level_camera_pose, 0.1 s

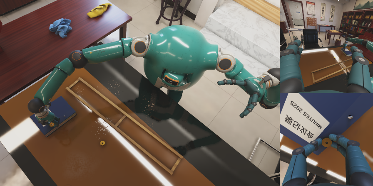R -412 1085 405, 0 100 1, 100 0 -1, 18, tips 0 -19 145, 12 15 146, -12 18 146. L 421 623 363, -89 7 -45, -46 -6 89, 126, tips 0 75 145, 12 -74 147, -12 -74 147. Base. Camera 1904, 8 86 51, 100 -9 0
R397771351500600501600500499018t500500500i500500500m500500500 L605656341411507455454494589126t500500500i500500500m500500500 B500500500

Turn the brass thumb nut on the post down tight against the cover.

R397771351500600501588500453003t500510497i500496499m500491498
